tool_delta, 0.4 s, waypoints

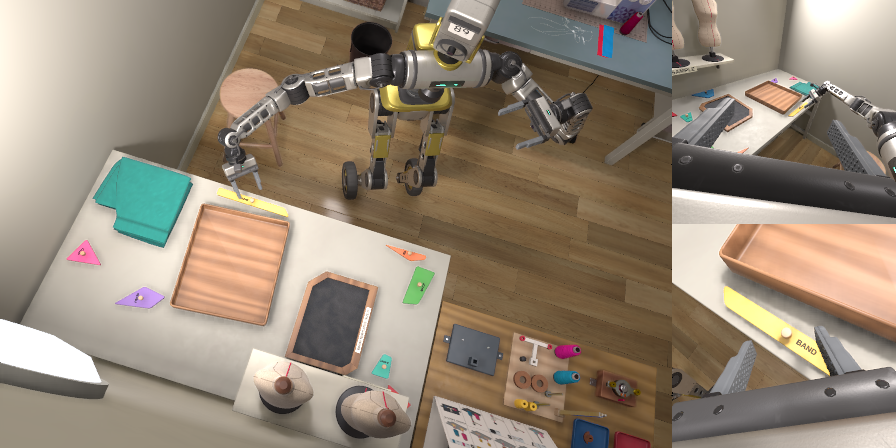R -150 1588 689, 30 77 -56, -88 0 -47, 70. L 632 1148 728, -93 17 -31, -30 6 95, 110. Base. Camera 1648, 10 94 34, 99 -10 0

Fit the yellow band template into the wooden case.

R496502538500500500459 L500500500
